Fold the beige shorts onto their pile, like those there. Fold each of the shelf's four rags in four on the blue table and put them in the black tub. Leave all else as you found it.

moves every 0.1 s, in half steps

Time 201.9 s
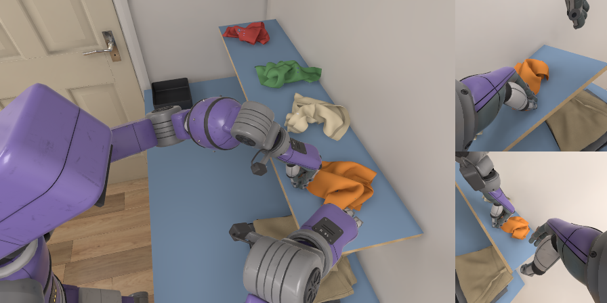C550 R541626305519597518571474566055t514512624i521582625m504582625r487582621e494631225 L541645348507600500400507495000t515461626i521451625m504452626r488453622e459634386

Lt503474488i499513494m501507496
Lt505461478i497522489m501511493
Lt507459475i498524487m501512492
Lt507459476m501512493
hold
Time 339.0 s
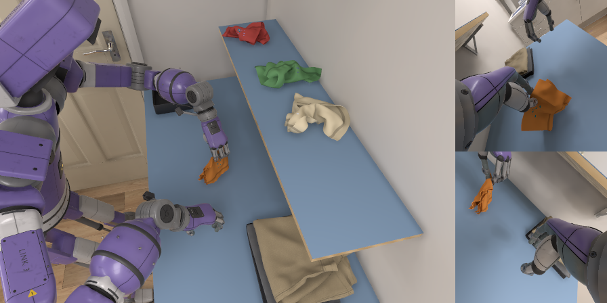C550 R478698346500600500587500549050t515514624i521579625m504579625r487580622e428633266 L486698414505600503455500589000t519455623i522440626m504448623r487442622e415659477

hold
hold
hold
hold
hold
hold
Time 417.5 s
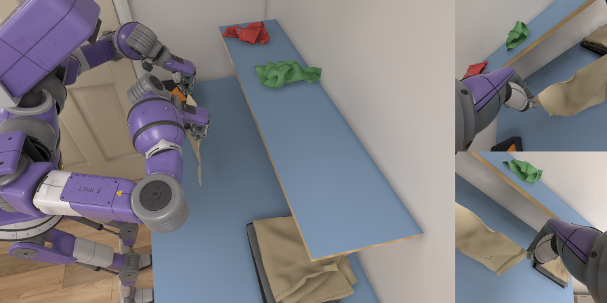C550 R476657399500600500597500524000t512543623i517551624m507545563r490543556e468621320 L463658452500600500403500476000t515459624i516446626m506455563r490457556e394640499

hold
R500502500500500502500 L500504500
R498504498 L498508502500500502500
R497508495499500504500 L495510503499500504500
R497510493499500506500 L495510505499500504500
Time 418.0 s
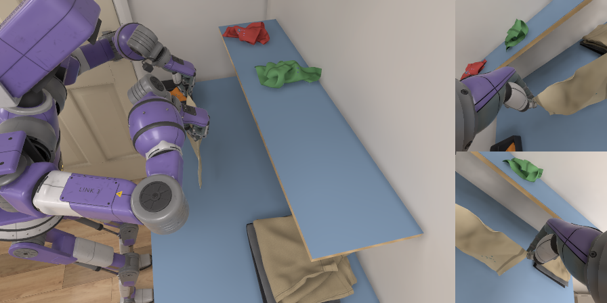C550 R475658399499600499597501524000t512543623i517551624m507545563r490543556e468621320 L462659452498600500403498476000t515459624i516446626m506455563r490457556e394641499

R500512492499500506500 L495514505499500506500
R500512492499500506500 L495514505499500506500
R498512491499500506500 L495516507499500506500
R498512491499500506500 L495516507499500506500
R497512493499500506500 L495514505497500506500
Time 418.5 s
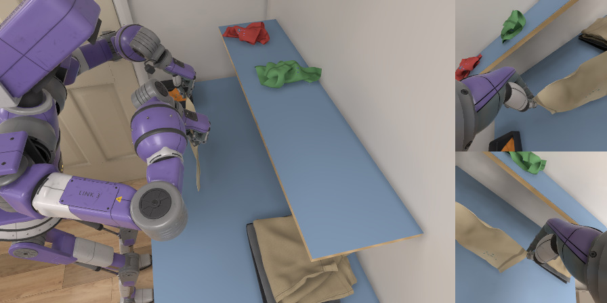C550 R474662397493600499597507524000t512543623i517551624m507545563r490543556e467623317 L461663454493600499403493477000t515459624i516446626m506455563r490457556e391641500

R497510493499500506500 L495512503497500506500
R499508494 L495510503499500504500
R499506496498500502500 L497508504
L500504502500500502500
hold
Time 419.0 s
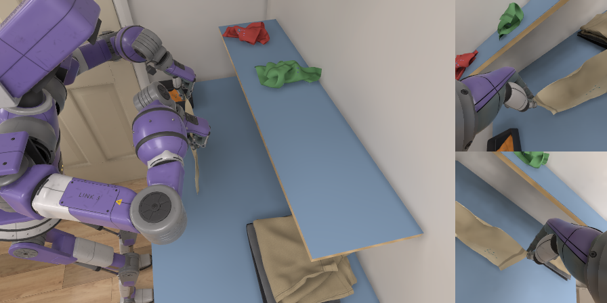C550 R474664395490599497597510524000t512543623i517551624m507545563r490543556e467624317 L460665454490599498403490477000t515459624i516446626m506455563r490457556e390641500

L500500500
hold
hold
hold
hold
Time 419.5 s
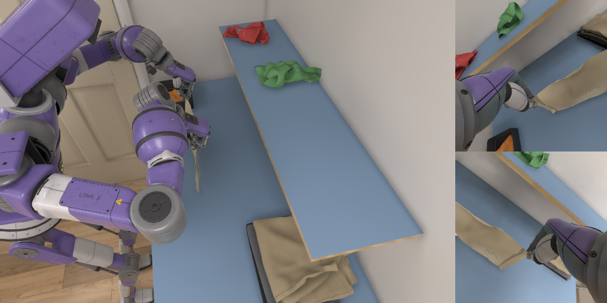C550 R474664395490599497597510524000t512543623i517551624m507545563r490543556e467624317 L460665454490599497403489477000t515459624i516446626m506455563r490457556e390641500

hold
hold
hold
hold
hold
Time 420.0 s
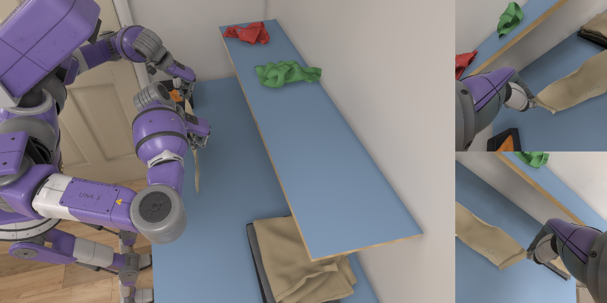C550 R474664395490599497597510524000t512543623i517551624m507545563r490543556e467624317 L460665454490599497403489477000t515459624i516446626m506455563r490457556e390641500

hold
hold
R508502501 L508502501
R518506503 L515504505500500498500
R526510503 L525508509
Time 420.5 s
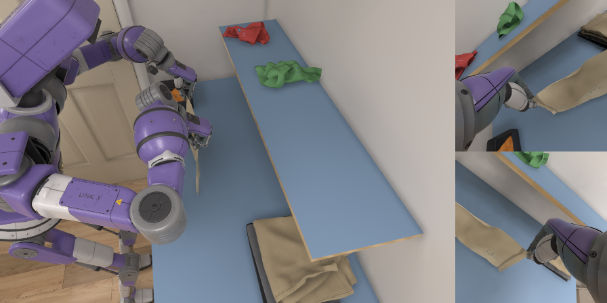C550 R476664396490599497597510524000t512543623i517551624m507545563r490543556e467625317 L461666455490599498403490477000t515459624i516446626m506455563r490457556e391642500

R532512504500502498500 L531512510500500498500
R535516507503500496500t510534480 L535514511501500496500
R535518507503500496500 L537518511
R535520507501500496500 L535522509501500496500
R535522509501500496500e499504504 L535524509
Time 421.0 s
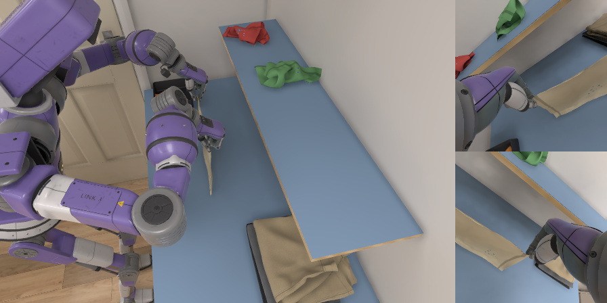C550 R485669397492600498597508524000t508553618i520536617m507545563r490543556e467627317 L471670457493600498403492477000t515459624i516446626m506455563r490457556e394645497

R535524509501500496500t511523486i503486490 L533524510503500496500
R533526508501500494500t510518489i502491494m500499500 L531526510501500494500
R531530506 L531530508501498494500
R529528507503500496500i503489492 L531528508
R531528508503500496500t509517490 L531528508501500496500
